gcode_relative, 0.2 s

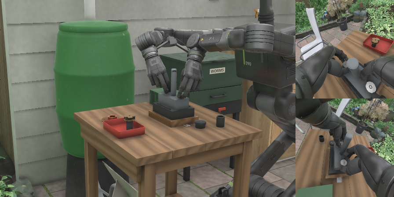R 533 -51 119, -31 14 -94, 43 90 0, 20, tips 15 30 124, 24 63 126, 6 66 126, -10 40 66, -22 39 60. L 531 47 119, 31 -15 -94, -43 -90 0, 20, tips 15 -28 124, 24 -63 126, 6 -64 125, -10 -40 66, -22 -39 60. Base. Camera 1424 1340 519, -48 -84 -26, -87 50 1

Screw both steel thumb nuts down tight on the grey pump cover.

T1 G91 G1 X-0.3 Y-0.3 Z-0.3 A0.0 B0.1 C-7.6 S3.5
T1 M100 (thumb) 0.1 9.4 -1.9
T1 M100 (index) -0.7 -5.1 -0.9
T1 M100 (middle) 0.0 -4.6 -1.2
T1 M100 (ring) 0.0 -0.3 -2.3
T1 M100 (little) 0.9 0.0 -3.1
T2 G91 G1 X-0.1 Y-0.9 Z0.6 A0.0 B0.1 C-7.8 S2.9
T2 M100 (thumb) 1.2 -12.3 -4.0
T2 M100 (index) -1.7 5.2 -2.4
T2 M100 (middle) -0.3 4.9 -2.6
T2 M100 (ring) 0.1 -0.1 -2.5
T2 M100 (little) 0.8 0.0 -3.1
